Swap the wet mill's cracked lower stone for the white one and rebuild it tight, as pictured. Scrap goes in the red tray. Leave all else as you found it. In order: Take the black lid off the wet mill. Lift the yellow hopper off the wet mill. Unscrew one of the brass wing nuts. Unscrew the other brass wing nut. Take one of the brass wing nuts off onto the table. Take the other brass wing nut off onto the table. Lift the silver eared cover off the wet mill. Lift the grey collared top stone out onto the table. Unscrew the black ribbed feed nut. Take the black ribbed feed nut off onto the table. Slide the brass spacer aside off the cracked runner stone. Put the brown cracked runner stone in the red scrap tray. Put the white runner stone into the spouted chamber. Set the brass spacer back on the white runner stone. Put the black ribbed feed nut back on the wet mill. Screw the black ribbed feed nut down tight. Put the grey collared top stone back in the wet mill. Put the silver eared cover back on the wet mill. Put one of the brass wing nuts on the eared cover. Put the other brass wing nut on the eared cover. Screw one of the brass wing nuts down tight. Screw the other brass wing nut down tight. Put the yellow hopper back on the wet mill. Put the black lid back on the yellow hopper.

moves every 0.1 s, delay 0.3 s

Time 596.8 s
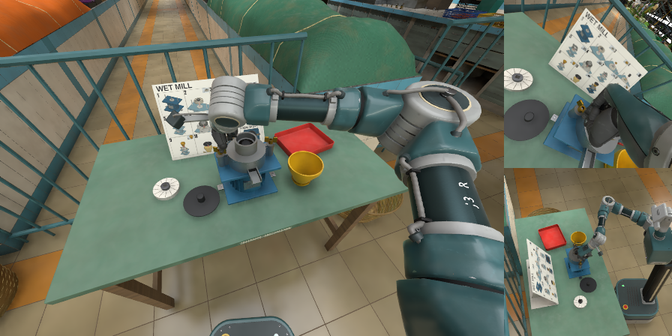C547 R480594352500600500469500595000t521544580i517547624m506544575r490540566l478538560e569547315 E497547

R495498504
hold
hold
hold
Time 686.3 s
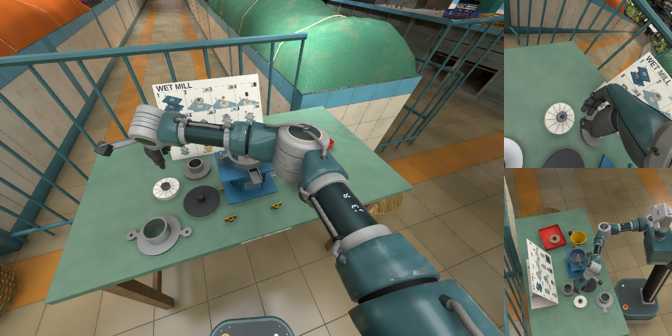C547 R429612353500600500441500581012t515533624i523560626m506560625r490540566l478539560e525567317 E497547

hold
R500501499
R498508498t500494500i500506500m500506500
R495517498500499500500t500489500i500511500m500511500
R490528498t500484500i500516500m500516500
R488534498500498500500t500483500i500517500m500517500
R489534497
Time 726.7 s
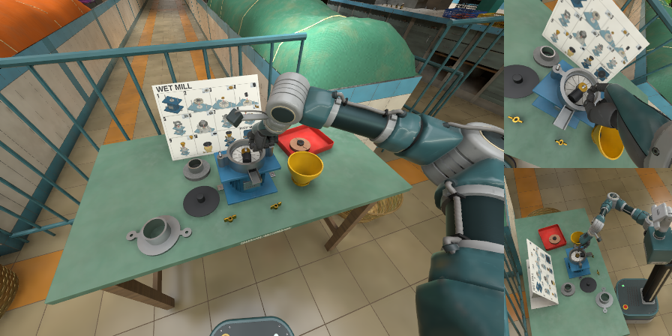C547 R509599347504599485469516594000t532578594i528610621m505540564r490538558l478537555e592559304 E497547

R495500495
R494499495
R494499496
R494499497
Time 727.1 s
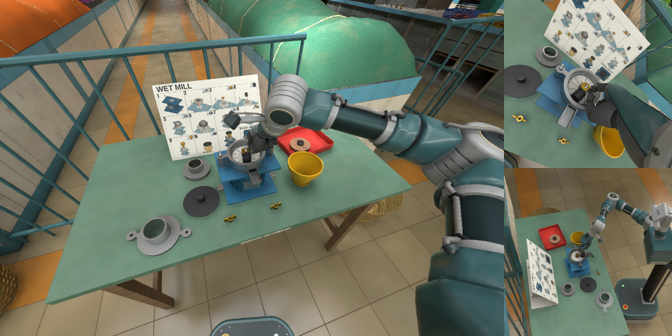C547 R508599345504599485469516594000t532578594i528610621m505540564r490538558l478537555e592559305 E497547

R494500497
R493500498
R493500499
R493500500
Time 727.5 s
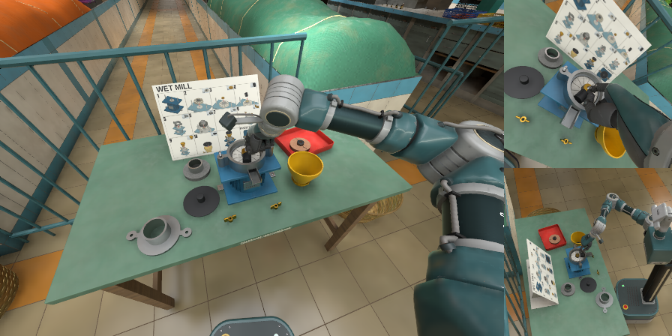C547 R506599344504599485469516594000t532578594i528610621m505540564r490538558l478537555e590559306 E497547

R494499500
R494499501
R494499502
R495500502
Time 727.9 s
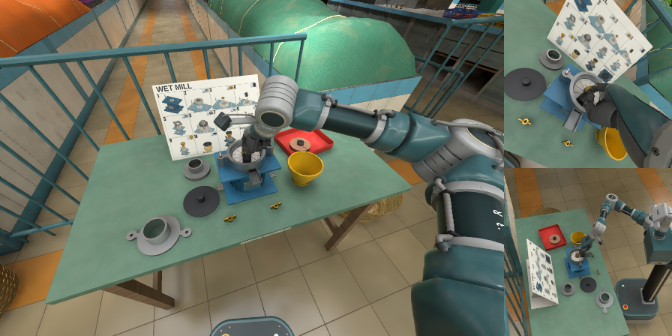C547 R504599344505599485469516594000t532578594i528610621m505540564r490538558l478537555e588559307 E497547

R495500503
R496500503
R496500504
R497500504
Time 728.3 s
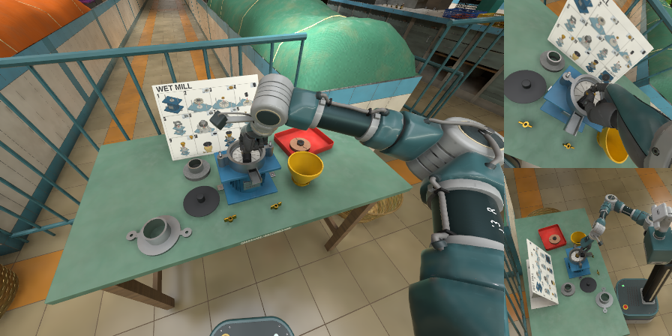C547 R502599346504599485469516594000t532578594i528610621m505540564r490538558l478537555e586559308 E497547

R498499505
R498499504
R499499504
R500500505
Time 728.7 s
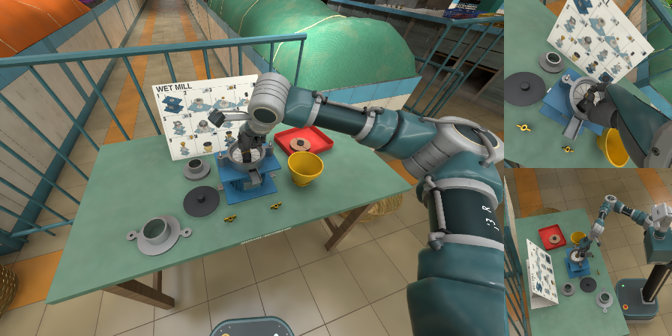C547 R501599348505599485469516594000t532578594i528610621m505540564r490538558l478537555e585559309 E497547

R501500505
R501499504
R502499504
R502499504
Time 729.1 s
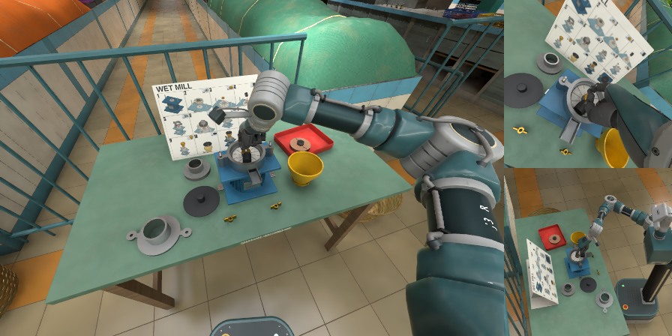C547 R501599350505599485469516594000t532578594i528610621m505540564r490538558l478537555e585559309 E497547

R503500503
R503500502
R504500501
R505499501
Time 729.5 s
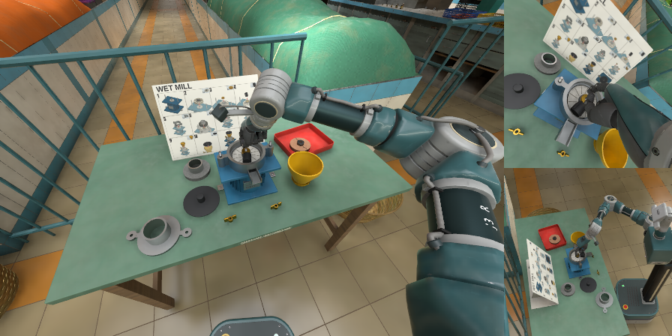C547 R502599352504599485469516594000t532578594i528610621m505540564r490538558l478537555e585560309 E497547

R505499500
R504499500
R504500499
R505500498
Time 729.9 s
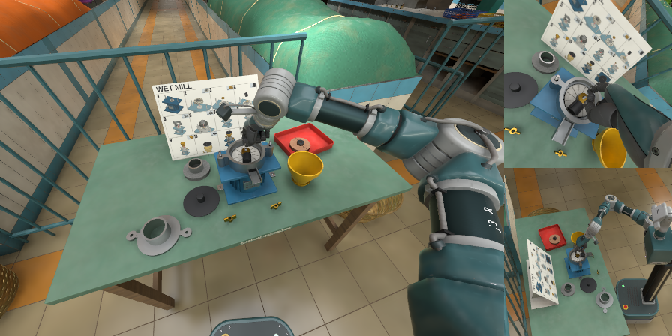C547 R505599353504599485469516594000t532578594i528610621m505540564r490538558l478537555e587560308 E497547

R505499497
R504499497
hold
hold
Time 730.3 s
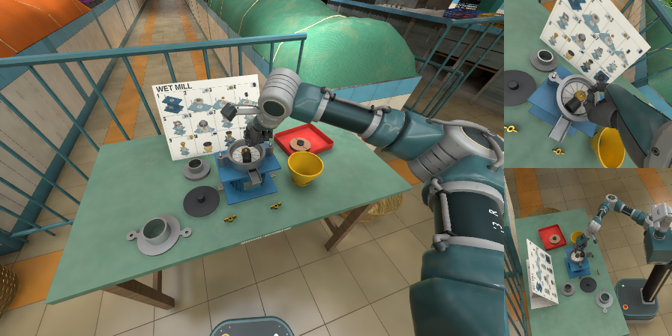C547 R507599353504599485469516594000t532578594i528610621m505540564r490538558l478537555e589560307 E497547

hold
R501500498
R502500497
R503500496
R503499495
R503499494
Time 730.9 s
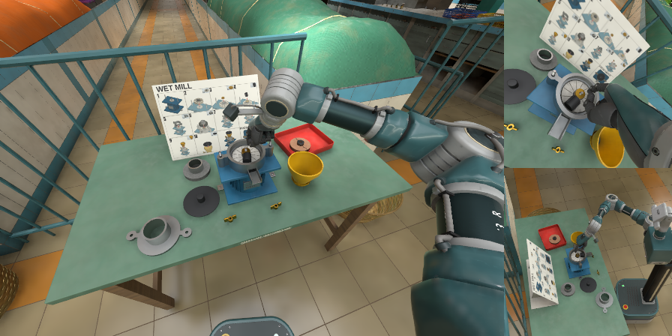C547 R508599352504599485469516594000t532578594i528610621m505540564r490538558l478537555e590560306 E497547

R502499493
R501500493
R500500493
R499500494
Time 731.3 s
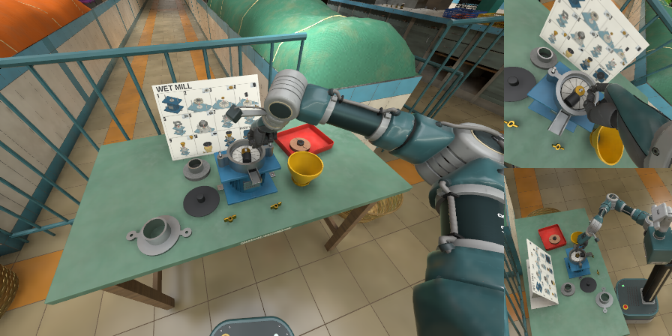C547 R509599351504599485469516594000t532578594i528610621m505540564r490538558l478537555e591560305 E497547

R499499494
R498499493
R497499493
R496500494
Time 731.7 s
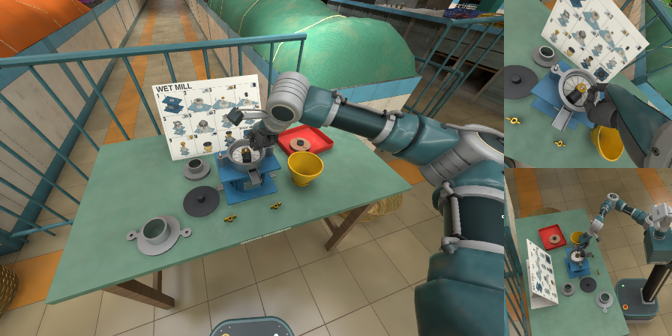C547 R510599348504599485469516594000t532578594i528610621m505540564r490538558l478537555e592560304 E497547

R496500495
R495500495
R495499495
R494499495
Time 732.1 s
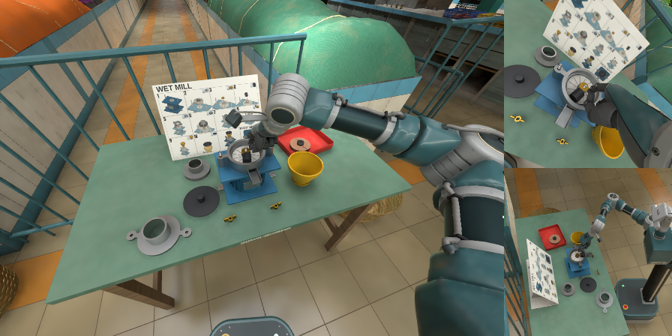C547 R509599346504599485469516594000t532578594i528610621m505540564r490538558l478537555e592560305 E497547

R494499496
R494500497
R494500498
R493500498
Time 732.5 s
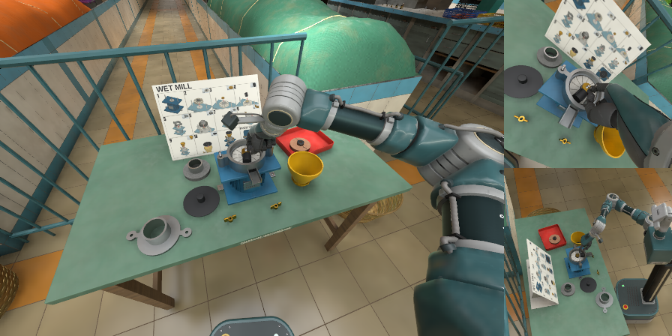C547 R507599344504599485469516594000t532578594i528610621m505540564r490538558l478537555e591560305 E497547

R493499499
R494499500
R494499501
R494500502
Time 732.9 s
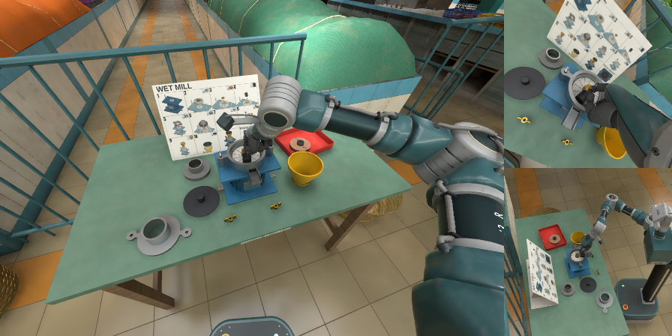C547 R505599344505599485469516594000t532578594i528610621m505540564r490538558l478537555e589560307 E497547

R494500502
R495500503
R495500503
R496500504
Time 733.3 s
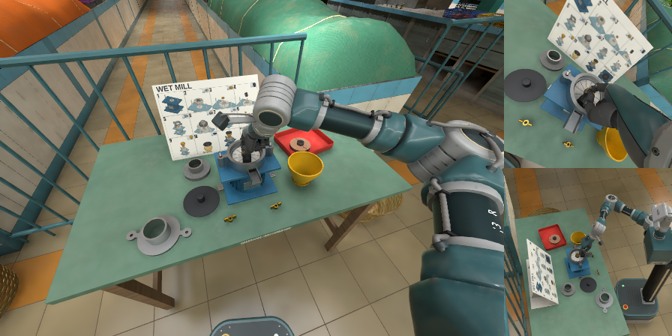C547 R503599345505599485469516594000t532578594i528610621m505540564r490538558l478537555e587560308 E497547

R496499504
R497499504
R498499504
R499500505
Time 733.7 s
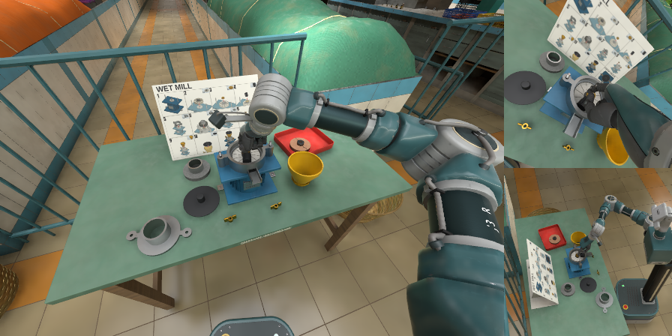C547 R501599347505599485469516594000t532578594i528610621m505540564r490538558l478537555e585560309 E497547

R500500505
R500500504
R501499504
R501499504
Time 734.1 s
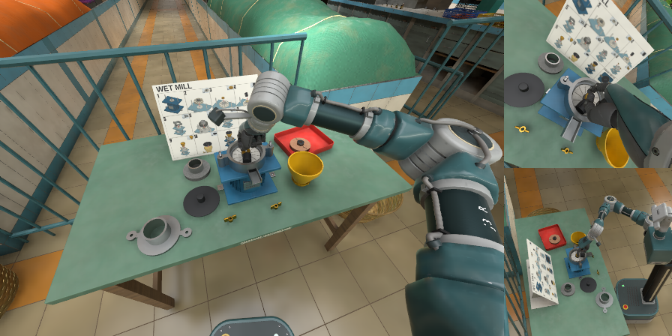C547 R501599349504599485469516594000t532578594i528610621m505540564r490538558l478537555e585561309 E497547

R502500504
R503500503
R504500503
R504499502
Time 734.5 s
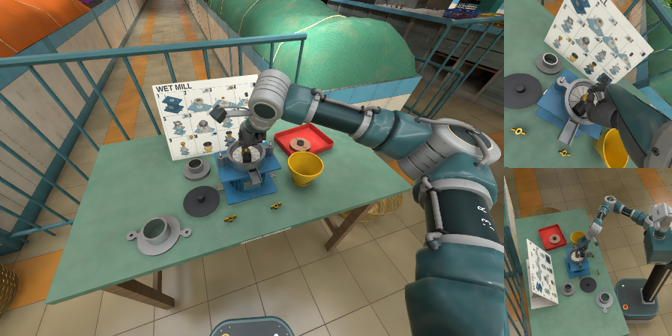C547 R501599351504599485469516594000t532578594i528610621m505540564r490538558l478537555e585561309 E497547

R504499501
R504499500
R504500500
R505500499
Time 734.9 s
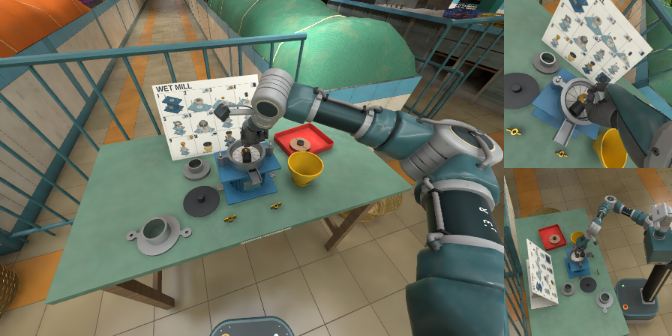C547 R503599353504599485469516594000t532578594i528610621m505540564r490538558l478537555e586561308 E497547

R505500499
R505499498
R504499497
R503499497
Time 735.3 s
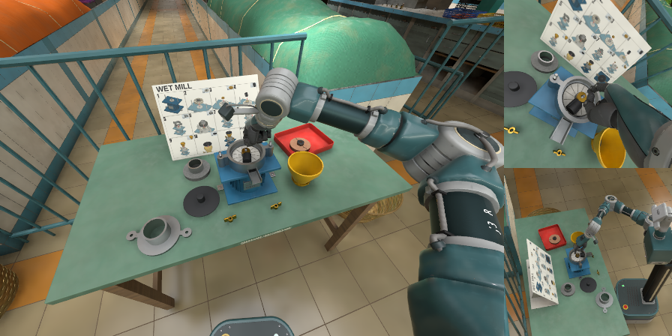C547 R506599353505599485469516594000t532578594i528610621m505540564r490538558l478537555e588561307 E497547

hold
hold
Re500491500
hold
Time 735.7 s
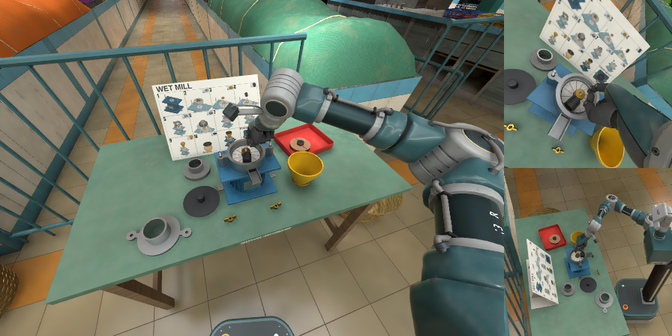C547 R508599352504599485469516594000t532578594i528610621m505540564r490538558l478537555e589561306 E497547

hold
hold
R500500498
R502500497
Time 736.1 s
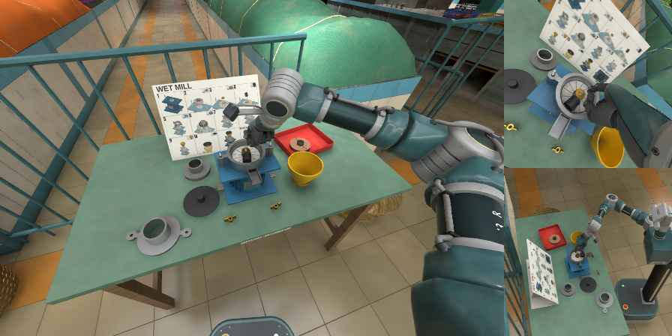C547 R507599352505599485469516594000t532578594i528610621m505540564r490538558l478537555e589560306 E497547

R503500495
R503499494
R502499494
R502500494
R501500494
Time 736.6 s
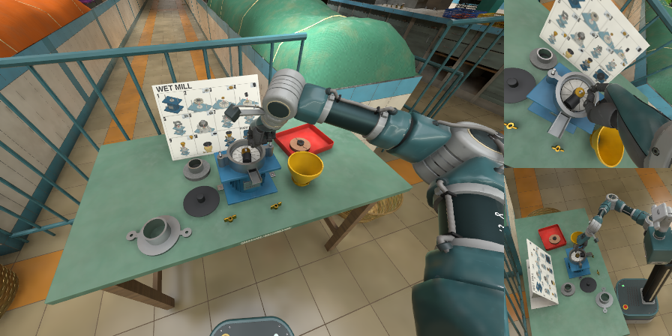C547 R509599351504599485469516594000t532578594i528610621m505540564r490538558l478537555e591560305 E497547

R501500493
R500499493
R499499493
R498499494
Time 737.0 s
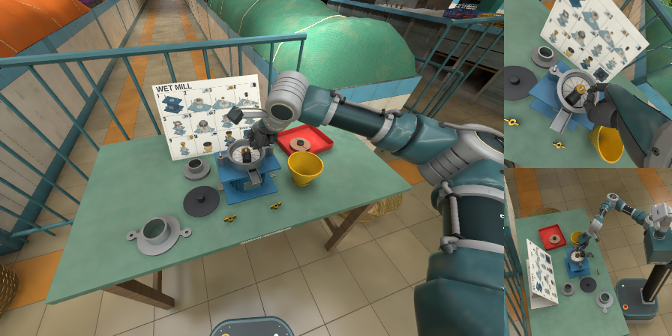C547 R510599349504599485469516594000t532578594i528610621m505540564r490538558l478537555e592560305 E497547

R497500494
R497500494
R496500494
R495499494
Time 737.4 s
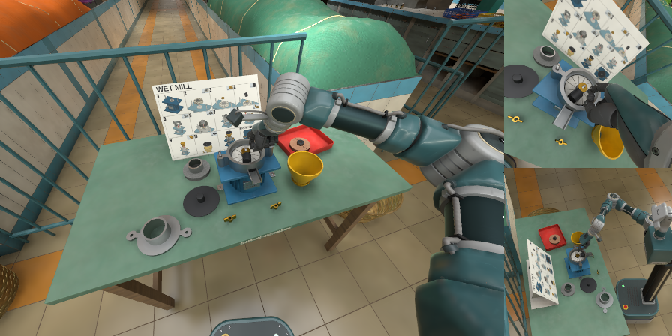C547 R510599347504599485469516594000t532578594i528610621m505540564r490538558l478537555e592560304 E497547

R495499495
R495499496
R494500496
R493500496
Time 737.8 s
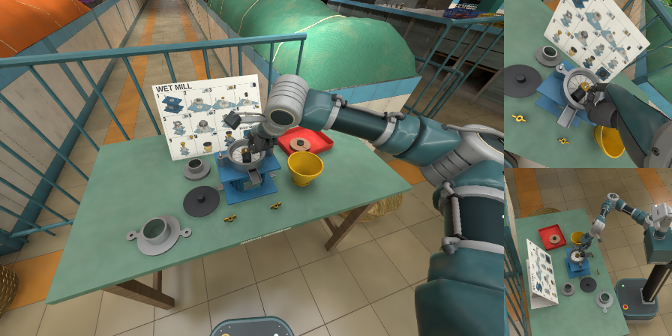C547 R508599345504599485469516594000t532578594i528610621m505540564r490538558l478537555e592560305 E497547

R493500497
R494500498
R494499500
R494499500
